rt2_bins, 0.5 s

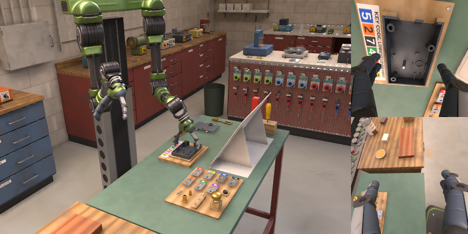R 478 -402 1243, 29 -59 -75, -93 -35 -9, 126, tips 0 -75 146, 12 74 147, -12 74 147. L 493 59 929, 0 0 -100, 97 26 0, 120, tips 0 69 145, 12 -68 147, -12 -68 147. Base. Camera 1608 -1115 1760, -66 65 -38, 71 71 -3

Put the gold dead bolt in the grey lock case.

0 128 128 128 128 128 128 0 128 128 128 128 128 128 128 128 128 128 128 130 128 128 128 12 128 128 128 128 128 128 128 128 128 128 128 128
